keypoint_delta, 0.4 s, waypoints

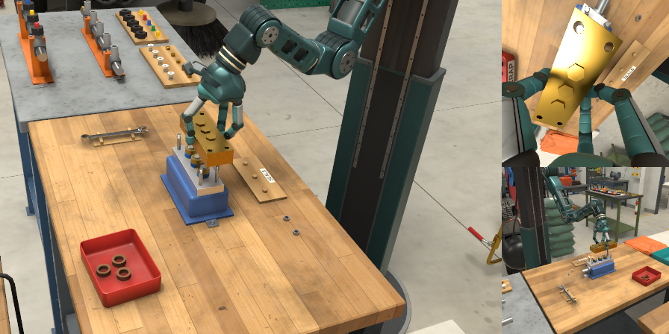R -10 632 1068, 1 100 1, 92 -1 40, 34, tips 0 -63 152, 6 3 147, -6 3 147. Base. Camera 807, 5 55 83, 100 -9 0

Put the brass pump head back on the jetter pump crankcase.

R486510526500499498492501494t500551487i469482466m531482466 B500500501
